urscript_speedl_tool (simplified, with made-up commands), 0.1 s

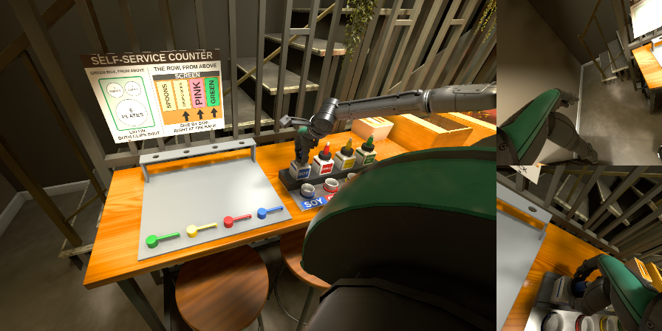R 185 405 604, 1 100 0, -2 0 100, 35, tips 14 20 124, 24 69 125, 6 71 125, -10 40 60, -21 40 54. L -492 -13 -126, 0 100 0, 71 0 -71, 96, tips 15 12 123, 21 -106 124, 4 -106 125, -13 -107 122, -28 -104 102. Base. Head -45 36. Camera 524, 0 59 81, 100 -1 0

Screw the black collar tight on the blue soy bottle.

right: speedl(in_tool([-0.006, 0.003, 0.001, -0.01, 0.00, 1.90]), a=5)
right: rq_move(203)
right: set_thumb([0.000, 0.000, 0.000])
right: set_index([0.006, 0.013, -0.002])
right: set_middle([0.000, 0.000, 0.000])
right: set_ring([0.000, 0.000, 0.000])
right: set_little([0.000, 0.000, 0.000])
left: speedl(in_tool([0.000, 0.000, 0.000, 0.00, 0.00, 0.00]), a=5)
left: rq_move(0)
left: set_thumb([0.000, 0.000, 0.000])
left: set_index([0.000, 0.000, 0.000])
left: set_middle([0.000, 0.000, 0.000])
left: set_ring([0.000, 0.000, 0.000])
left: set_little([0.000, 0.000, 0.000])
set_base([0.000, 0.000, 0.00])
set_head([0.00, 0.00])
